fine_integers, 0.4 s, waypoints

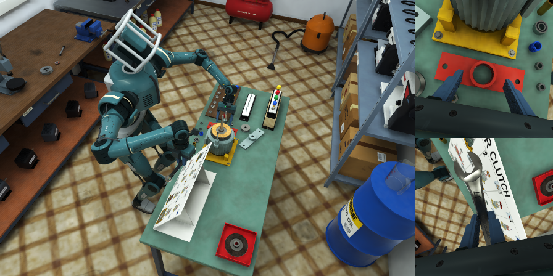R 430 -346 1101, 0 0 -100, 98 -20 0, 17. L 477 228 811, 0 -50 -87, -100 -1 1, 74. Base. Camera 737 -1047 2150, -18 63 -76, 95 32 4
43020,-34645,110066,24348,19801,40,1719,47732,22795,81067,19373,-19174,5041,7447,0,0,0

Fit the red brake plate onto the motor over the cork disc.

43027,-34646,110145,24255,19963,87,0,47774,21287,78197,19421,-19194,5062,7447,-17,-4,4
